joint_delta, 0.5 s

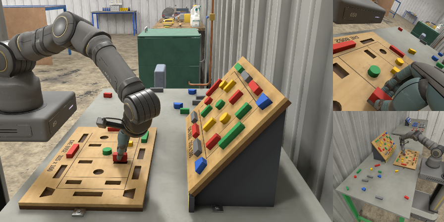R joints 21 65 -27 62 40 101 -141, 409 -195 42, -29 2 -96, -10 99 5, 10, tips 14 26 104, 17 49 105, 4 48 105. Torso joints 592. Base. Camera 564 -933 433, -4 94 -34, 100 4 -1

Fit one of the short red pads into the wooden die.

R497520492493513494485490t501515495i500490496m500494497 B500500500
